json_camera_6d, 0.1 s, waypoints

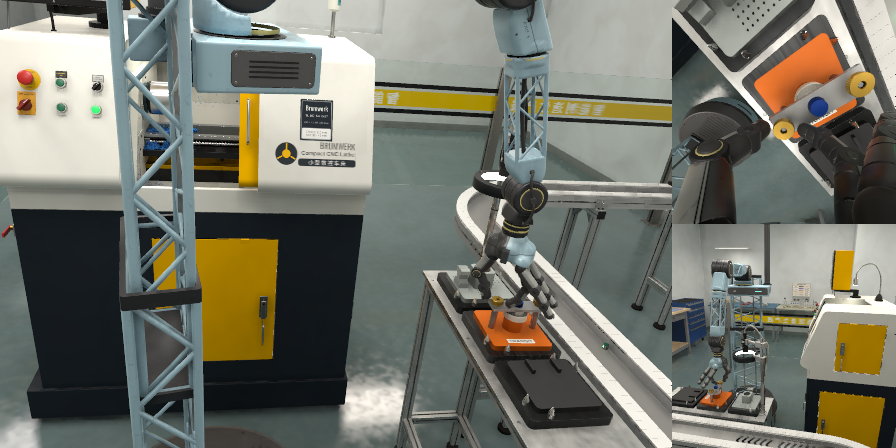R 408 179 1355, -8 91 42, 86 28 -43, 36, tips 0 -31 176, 30 122 159, 0 29 178, -30 125 157. Base. Camera 799, 9 -91 -42
{"arm": {"position": [0.408, 0.179, 1.355], "rotation": [0.504, -0.324, 0.801, 0.860, 0.275, -0.430], "gripper": 0.036, "thumb": [0.000, -0.031, 0.176], "index": [0.030, 0.122, 0.159], "middle": [0.000, 0.029, 0.178], "ring": [-0.030, 0.125, 0.157]}, "base": [0.000, 0.000, 0.000]}

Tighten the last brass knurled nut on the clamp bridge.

{"arm": {"position": [0.407, 0.180, 1.355], "rotation": [0.517, -0.320, 0.794, 0.852, 0.283, -0.441], "gripper": 0.036, "thumb": [0.000, -0.030, 0.176], "index": [0.030, 0.126, 0.156], "middle": [0.000, 0.028, 0.177], "ring": [-0.030, 0.124, 0.157]}, "base": [0.001, 0.000, 0.000]}
